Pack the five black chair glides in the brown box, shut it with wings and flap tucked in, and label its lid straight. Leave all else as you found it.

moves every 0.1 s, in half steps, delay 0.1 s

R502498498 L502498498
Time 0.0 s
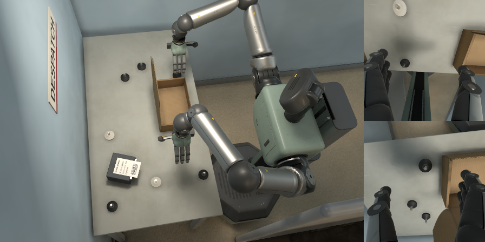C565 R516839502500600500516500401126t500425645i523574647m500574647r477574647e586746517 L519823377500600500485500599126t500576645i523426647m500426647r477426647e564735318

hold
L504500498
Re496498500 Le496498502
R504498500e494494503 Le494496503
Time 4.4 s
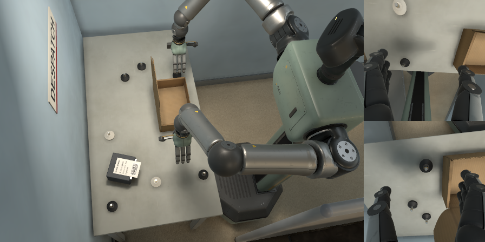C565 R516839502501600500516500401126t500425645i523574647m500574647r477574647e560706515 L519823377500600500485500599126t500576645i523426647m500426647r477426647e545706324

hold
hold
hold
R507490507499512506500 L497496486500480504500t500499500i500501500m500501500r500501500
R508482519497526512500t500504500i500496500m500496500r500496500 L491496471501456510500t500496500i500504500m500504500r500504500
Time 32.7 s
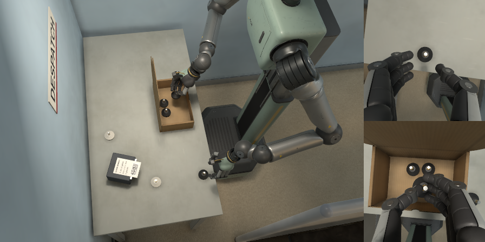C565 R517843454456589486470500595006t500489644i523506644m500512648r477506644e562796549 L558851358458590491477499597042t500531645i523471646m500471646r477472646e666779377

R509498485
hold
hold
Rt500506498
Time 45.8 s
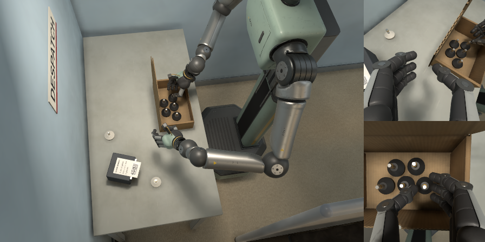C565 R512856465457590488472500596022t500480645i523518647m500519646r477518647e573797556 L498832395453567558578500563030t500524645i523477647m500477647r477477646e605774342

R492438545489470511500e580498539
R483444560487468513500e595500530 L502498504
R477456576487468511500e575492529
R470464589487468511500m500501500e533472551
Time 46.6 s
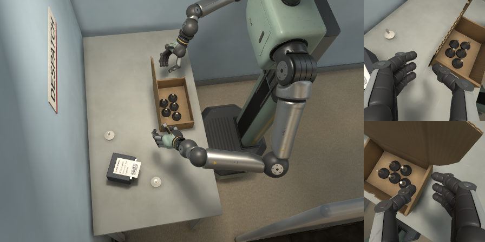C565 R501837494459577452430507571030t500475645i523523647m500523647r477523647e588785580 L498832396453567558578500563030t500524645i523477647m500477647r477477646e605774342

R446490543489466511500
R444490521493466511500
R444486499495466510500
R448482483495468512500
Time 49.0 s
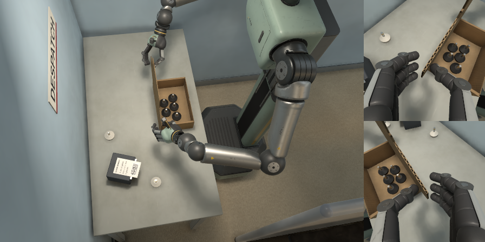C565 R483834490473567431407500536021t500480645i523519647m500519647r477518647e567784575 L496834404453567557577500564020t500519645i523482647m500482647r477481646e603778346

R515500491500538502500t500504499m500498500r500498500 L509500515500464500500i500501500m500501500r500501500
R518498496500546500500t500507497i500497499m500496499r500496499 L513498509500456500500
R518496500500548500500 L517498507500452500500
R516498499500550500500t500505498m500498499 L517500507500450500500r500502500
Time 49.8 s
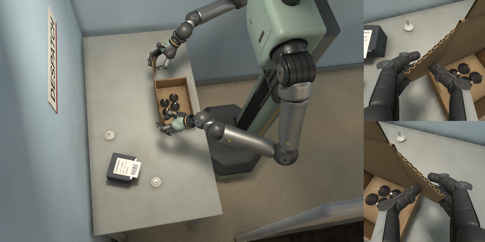C565 R487834487437567460446500584012t500484644i523515645m500514646r477520647e594795565 L499834408428567519526500597018t500519645i523483646m500483647r477480648e623789360

R515498493500546500500t500500499r500499500e552534405 L513500513500452500500t500501499e526550608
R517500490500544500500e544532388 L513500515498454500500e511548622
R521500486500534500500r500498499e527522399 L516502521498464500500r500505498e495536605
R526500478502524500500r500497499e513514423 L519502530498474500500
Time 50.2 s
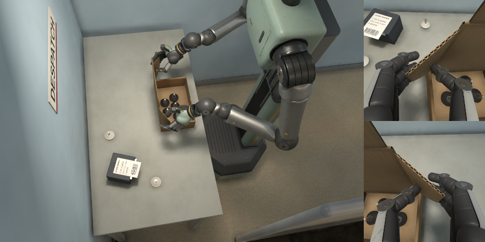C565 R491834486428567484480501598014t500484643i523516645m500515646r477523648e607802542 L502834411426567492488499599021t500521645i523481647m500482647r477480647e628800385

R527500469r500495498e504508451 L516500539i500501500m500501500r500504499
R527498461502498502500t500497502i500502501m500502501 L512498545498502500500t500496499i500502499m500503499r500505498
R521498460500492502500t500500502i500499501m500498501r500495498 L506496548498508500500t500493498i500504499m500504499r500507498
R515496461500492500500t500501502i500498502m500501501r500496499 L502496544498508500500t500492498i500504499m500504499
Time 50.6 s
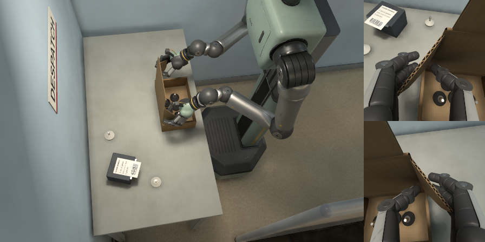C565 R496835481427567489486500599015t500483643i523516645m500516646r477524648e608803536 L505835417427567487482499598020t500520644i523482646m500482646r477478647e627802392

R507498469t500503501i500497501r500497499 L497498530t500502501i500498500m500498500r500503499
Rt500505500i500499499m500498499 L497498516t500504502i500499501m500499500
Rt500505500 Li500502500
Rt500505500 Lm500502500
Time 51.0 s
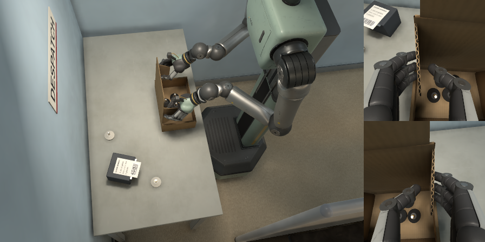C565 R498834476427568488484500599019t500485645i523522649m500521648r477521647e608803534 L506834423427567488484500599020t500517644i523478647m500480647r477482646e626803395

Rt500505500i500496499 Li500505499
Rt500505500i500497499 Li500506498m500504499r500501500
Rt500505500 Li500507498
Rt500504498i500494498m500494498r500497499 Li500508498
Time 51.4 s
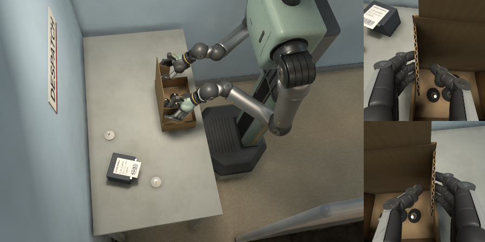C565 R498834476427568488483500599014t500490645i523524648m500522648r477521647e608803533 L506834423427567488484500599022t500519645i523478647m500479647r477481646e626803395

Rt500509495i500490497m500490497r500493498 Li500508498m500505499r500502500
Rt500515491i500487496m500487496r500490497 Li500509498
Ri500487496m500487496r500491497 Li500509498m500505499
Rt500510494i500487496m500488496r500493498 Li500509498
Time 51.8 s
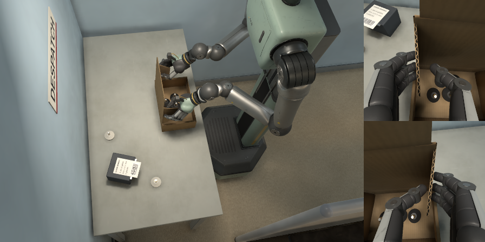C565 R498835476427568488483500599001t500500640i523522647m500518647r477515645e608803533 L506834422427567488484500599021t500520645i523479647m500481647r477482647e626803395

Rt500507496i500487496 Li500510498m500505499
R501498492500496502500
R503498492500496504500t500509495i500486496m500488496r500493498 L499500506500504502500i500510497m500505498r500499500
R509500493501496508500t500510494i500485496m500487495 L505502508499504508500i500511497
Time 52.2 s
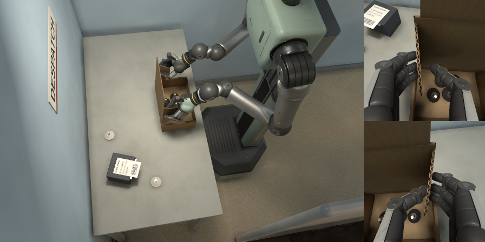C565 R497835476427567487483500599000t500501640i523521647m500518647r477515645e608803534 L506834422427567488484500599020t500520645i523480647m500481647r477482647e626803395

R516504495499498516500t500511494r500493498 L513506509495504516500
R524510496496498524500 L521510510494502523500i500511497
R528514496497496528500 L525514512495502529500
R528516498495496531500 L525516512495504531500
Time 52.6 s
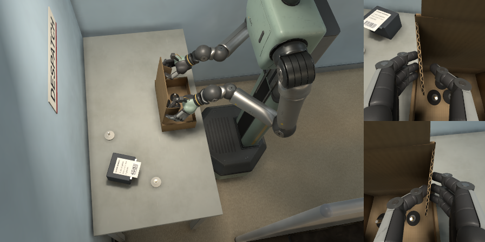C565 R500836477421560487484500599000t500501640i523521647m500518646r477514645e613801538 L508836423420559487484500599019t500520645i523481647m500483646r477481647e631801393

R526518496495496531500r500492497 L525518512493504531500i500511496e526488480
R526522494495500531500 L525520512493504531500
R526522494493504531500 L523522510495504531500
R524524496491506529500 L521524510495502531500m500502500
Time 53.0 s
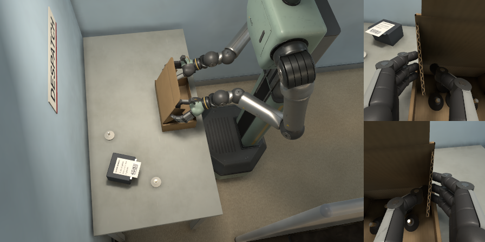C565 R505839478408538487486500599000t500501640i523520647m500517646r477515645e620798542 L514839423408537485484500599019t500520645i523481647m500483646r477481647e639798390

R520526496489508529500 L521524508495504531500
R516524499488506527500 L516522505495506529500i500510497
R514522499490504523500 L514522499494508525500m500501500
R508518499491504517500i500490497m500488496r500490497 L512518495496512520500
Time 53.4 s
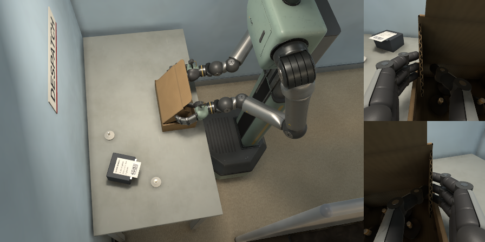C565 R509844479402518491492505600000t500501640i523518646m500517646r477516645e622799537 L518844423402517486486500599018t500520645i523484646m500483646r477481647e640798391

R506512497493502513500 L509516491497518514500i500507497
R502506498 L507514485499522510500m500499500
L504514480499526506500i500503499
R500502496i500493497r500488495 L503510484498526504500i500498501m500498500
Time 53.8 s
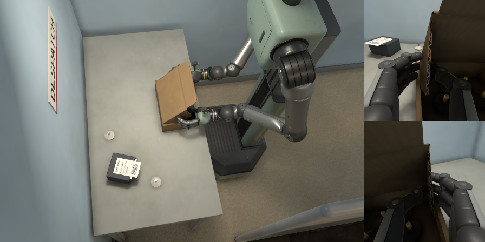C565 R510845479401510493493508599000t500501640i523516646m500516646r477516646e622799535 L519847421400508496496500600018t500520645i523489644m500484646r477481647e639797385

L501508490500522504500i500493503
Li500492502
L500500498i500494502
hold
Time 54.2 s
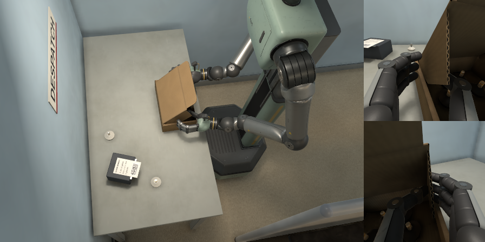C565 R510845479401510493493508599000t500501640i523516646m500516646r477516646e622799535 L520849419401505511511500599020t500520645i523485646m500482646r477481647e637795376

Lt500498500i500501500m500501500r500502500
Lt500495500i500505500m500504500r500505500
hold
Rt500510494m500489496 Lt500495500i500505500m500504500r500505500
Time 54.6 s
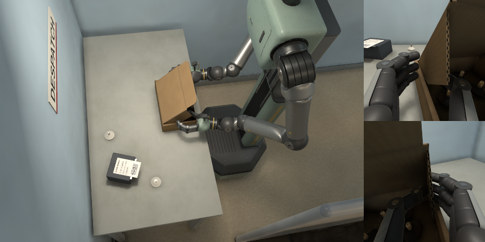C565 R510845479401510493493508599000t500501640i523516646m500516646r477516646e622799535 L520849419401505511511500599016t500517645i523485647m500484646r477484647e637795376

Lt500495500i500505500m500504500r500505500
Lt500500499i500505500m500504500r500505500
Lt500501500i500505500m500504500r500505500
Li500505500m500504500r500505500
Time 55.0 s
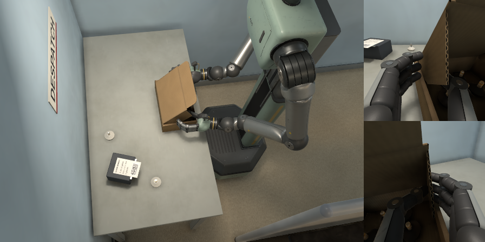C565 R510845479401510493493508599000t500501640i523516646m500516646r477516646e622799535 L520849419401505511511500599009t500515645i523490647m500488646r477489647e637795376

Li500505500m500504500r500505500
Lm500504500r500505500
Lm500505500
Lt500498499m500500499r500501499
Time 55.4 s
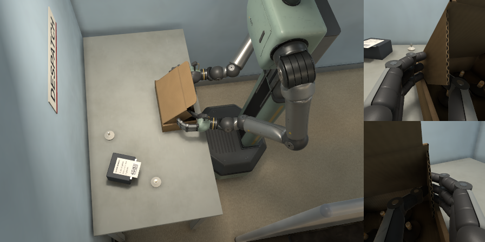C565 R510845479401510493493508599000t500501640i523516646m500516646r477516646e622799535 L520849419401505511511500599006t500516645i523495647m500492646r477495647e637795376

Rt500507496i500496499m500493498r500491497 L500500502t500490496i500504498m500503498r500504498
R500502500t500502499i500499500m500498499r500497499 L500502502t500482492i500508496m500506497r500508496
R502502502t500499500i500501500m500501500r500501500 L500506502t500477488i500512494m500510495r500512494
R502500504e495502510 L500508500t500479489m500509496
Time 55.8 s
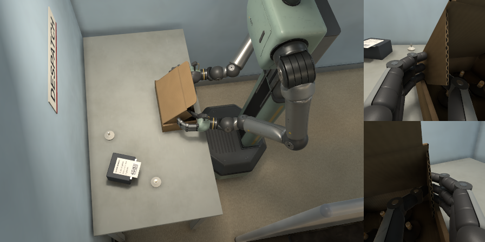C565 R510846479401510492493508599000t500500641i523516646m500517647r477517646e622799535 L519849419401505511511500599000t500513644i523496646m500496645r477496646e637795377

R508500503 L502508500m500507497
R526496504 Lt500480490
R547494504t500498500i500503500m500502500r500500499
R553492503502498502500t500490501i500507500m500506499r500504499 Lm500507497
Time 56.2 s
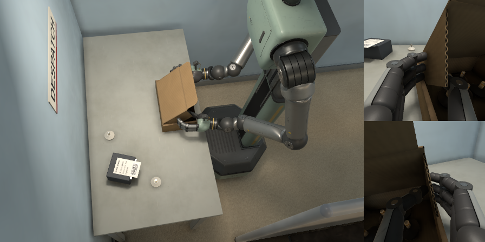C565 R514845480401510492493508599001t500499641i523517646m500518647r477520646e625798537 L519849419401504510510501599000t500512644i523497646m500496645r477496646e637795377

R555488505502496504500t500479503i500511501m500511500r500509500
R561476507501490506500t500476504i500513501m500513500r500514500
R571460506501482508500t500477503i500513501m500512500r500516500
R577444503499478512500t500481502i500513500m500511500r500513500e523462580
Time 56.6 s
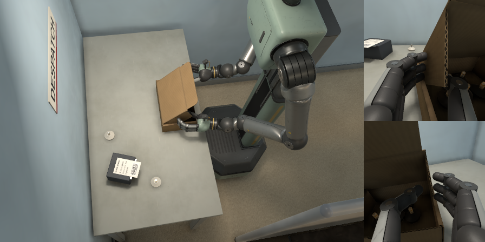C565 R528841481401507486487507599030t500481644i523528647m500529647r477530646e632792546 L520849419401504510510500599000t500512644i523497646m500496645r477496646e637795377

R578432499499474514500t500484501i500512500m500510500r500510500e513460583
R573424489501472514500i500507500m500506500r500504500e505458584
R562418480503470514500i500503500m500503500r500501500e493462581 L500506502500502498500
R543414468505468514500i500499500m500499500r500498500e475468577
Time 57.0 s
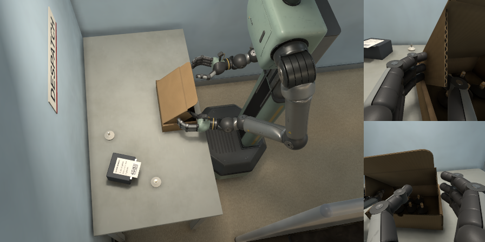C565 R542828480405500470470505595055t500466645i523539647m500538647r477541646e634785560 L520849419401504510510501599000t500512644i523497646m500496645r477496646e637795377

R522418458509466513500i500498500m500498500e458478568
R500424450515466513500i500497500m500497500r500497500e443488557
R479434448519468510500i500497500r500497500
R463444445521470510500r500497500
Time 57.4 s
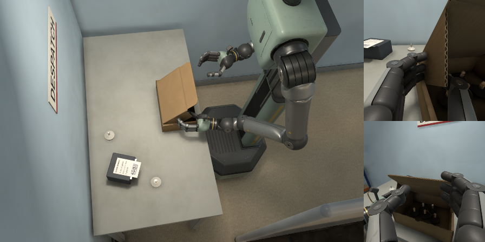C565 R548810470415495447448494585057t500463645i523538647m500537647r477539646e626780575 L520849419401504511511501599000t500512644i523497646m500496645r477496646e637795377

R453452444521470510500
R443460445525470508500
R437468449527472506500
R433474452527474506500
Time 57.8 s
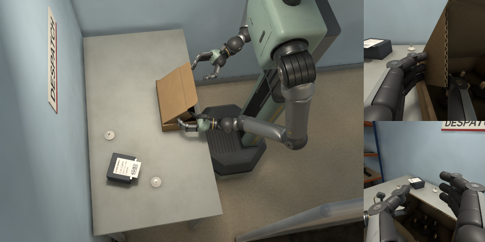C565 R537799456431502428430475567056t500463645i523537647m500536647r477537646e606784579 L519849419401504511511501599000t500512644i523497646m500496645r477496646e637795377

R432480456528476503500
R430484460530476501500
R435488466530476501500
R437492471532478501500
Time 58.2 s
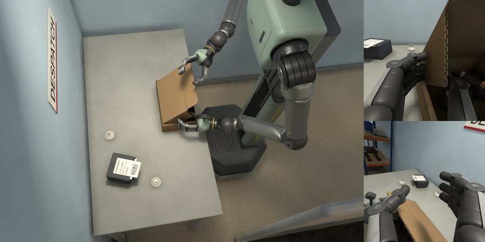C565 R523795447445517418420461546056t500463645i523537647m500536647r477537646e584786577 L519849419401504511511501599000t500512644i523497646m500496645r477496646e637795377

R442496477534480499500
R448498483534480495500 Lt500481491m500508496r500512494
R455500488534480495500
R465504495534482493500e388456478
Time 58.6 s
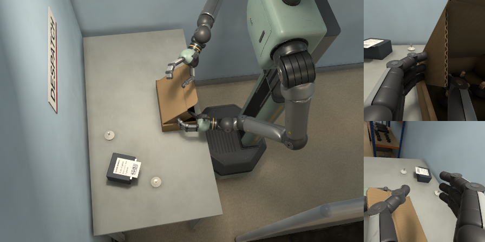C565 R513795442456535417415454526056t500463645i523536647m500536647r477537646e565783575 L519849419401504511511501599000t500512644i523497646m500496645r477496646e637795377

R474506500533484491500e393454471
R487510507533486489500
R497512514535486487500
R510516521535488483500
